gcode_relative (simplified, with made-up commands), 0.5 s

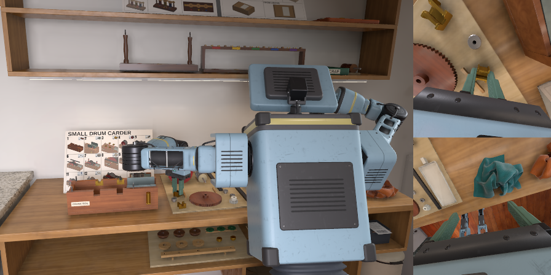R 381 -204 280, 0 0 -100, 0 -100 0, 110. L 432 400 32, 0 0 -100, 66 75 0, 25. Base. Camera -1065 449 654, 96 -11 -24, -11 -99 2

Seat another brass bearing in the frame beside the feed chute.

T2 G91 G1 X-24.4 Y42.0 Z75.3 A0.1 B-0.1 C-14.5 S0.0
